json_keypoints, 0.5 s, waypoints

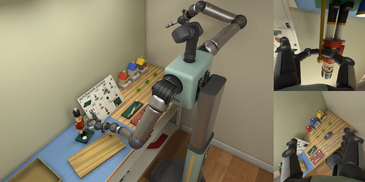R 401 -483 629, 63 -11 -77, -58 -73 -36, 126, tips 0 -75 145, 23 74 147, 0 74 147, -23 74 147. L 652 375 133, 95 29 -9, -29 96 1, 3, tips 0 14 128, 23 -88 140, 0 -7 131, -23 -82 143. Base. Camera -367 1024 1366, 48 -60 -64, -80 -60 -4
{"right": {"points": [325.2, -468.9, 721.6, 443.0, -429.3, 656.0, 358.6, -536.0, 602.8], "thumb": [0.0, -75.3, 145.1], "index": [23.0, 73.6, 146.7], "middle": [0.0, 73.6, 146.7], "ring": [-23.0, 73.6, 146.7]}, "left": {"points": [537.2, 340.2, 143.8, 648.3, 385.8, 132.7, 655.0, 363.3, 132.5], "thumb": [0.0, 14.0, 128.4], "index": [23.0, -88.3, 140.5], "middle": [0.0, -7.2, 130.9], "ring": [-23.0, -82.2, 142.9]}, "base": [0.0, 0.0, 0.000]}

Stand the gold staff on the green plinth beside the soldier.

{"right": {"points": [325.5, -468.7, 721.5, 443.3, -429.1, 656.0, 359.0, -535.9, 602.8]}, "left": {"points": [537.4, 340.3, 143.2, 647.4, 389.4, 132.1, 656.2, 359.8, 131.8], "thumb": [0.0, 19.0, 128.3], "index": [23.0, -85.8, 141.6], "middle": [0.0, -11.5, 130.5], "ring": [-23.0, -81.7, 142.7]}, "base": [-0.1, 0.0, 0.000]}
